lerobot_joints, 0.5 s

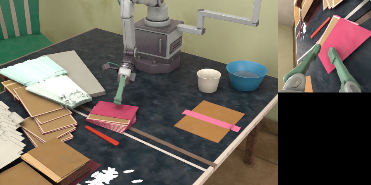R joints -8 68 120 -6 -62 -106, 493 90 576, 78 20 -59, -49 -40 -78, 24. Camera 1573 822 1333, -75 -44 -49, -50 86 -1
{"j1.pos": -8.1, "j2.pos": 68.0, "j3.pos": 119.9, "j4.pos": -5.8, "j5.pos": -61.6, "j6.pos": -106.4, "grip.pos": 24}

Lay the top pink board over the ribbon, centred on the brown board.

{"j1.pos": -5.2, "j2.pos": 75.1, "j3.pos": 127.2, "j4.pos": -6.8, "j5.pos": -78.5, "j6.pos": -93.5, "grip.pos": 24}
